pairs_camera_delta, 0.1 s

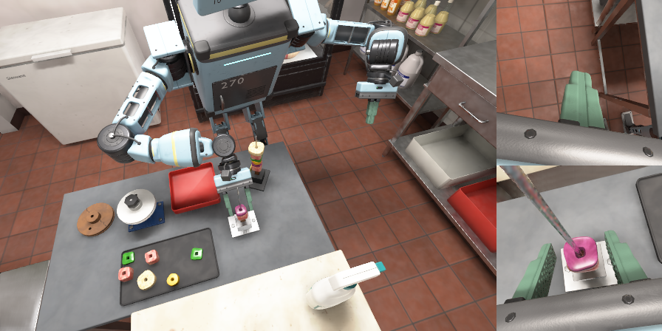R -24 137 763, 23 96 18, -96 25 -12, 54. L 412 -154 816, 1 91 41, -100 -3 9, 0. Base. Camera 824, -5 -58 -81

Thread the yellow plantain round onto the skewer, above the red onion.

R: position x=-1 y=-7 z=+1 | L: position x=+0 y=+0 z=+0 grip=+1 | base forward=+0 left=+0 turn_left=+0.0
